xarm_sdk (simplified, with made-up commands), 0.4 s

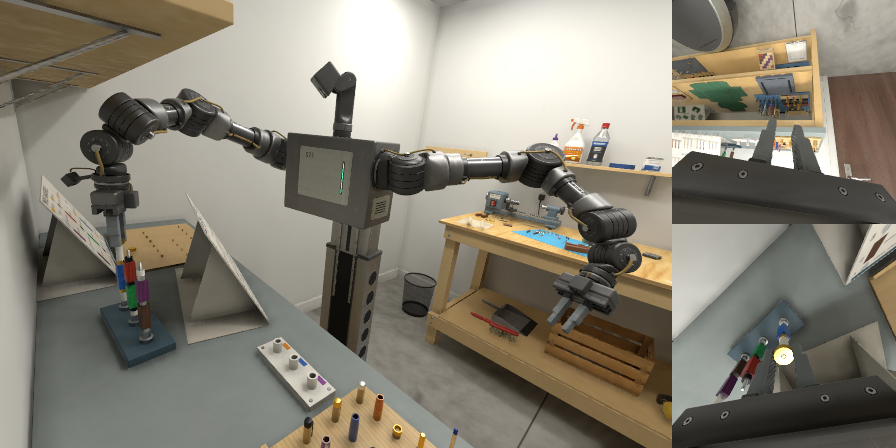R 667 -168 1066, 0 0 -100, -59 -81 0, 24. L 94 702 974, 59 -32 -74, 54 84 7, 22. Base. Camera 917 616 1341, -79 -55 -28, -59 80 9
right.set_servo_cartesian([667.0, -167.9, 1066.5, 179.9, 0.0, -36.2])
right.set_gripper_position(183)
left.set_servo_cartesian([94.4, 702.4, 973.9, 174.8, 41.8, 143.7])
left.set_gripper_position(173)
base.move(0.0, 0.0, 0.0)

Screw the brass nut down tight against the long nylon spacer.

right.set_servo_cartesian([666.5, -168.2, 1066.4, 179.9, 0.0, -37.8])
right.set_gripper_position(122)
left.set_servo_cartesian([94.1, 701.8, 974.8, 174.8, 41.8, 143.7])
